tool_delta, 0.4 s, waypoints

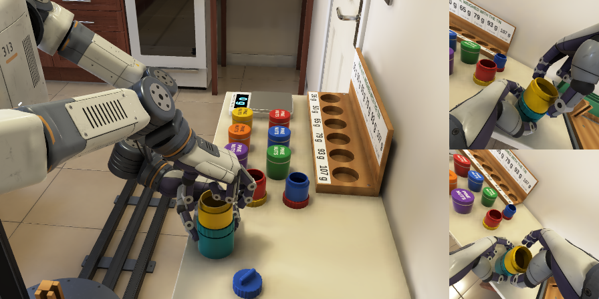R -17 475 577, 0 100 0, 98 0 18, 72, tips 15 3 125, 24 90 125, 7 90 125, -10 40 66, -21 39 60. L -21 545 586, 35 45 -82, -92 0 -39, 58, tips 16 -11 125, 24 -84 126, 6 -84 125, -11 -43 56, -22 -42 51. Base. Camera 582, 0 54 84, 100 0 0

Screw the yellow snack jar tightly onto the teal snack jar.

R500501503500500500486t500507500i500491501m500491500r500499499l500500499 L500500500500499500486t501467493i498517498m500515497r500501500l500500500 B500501500
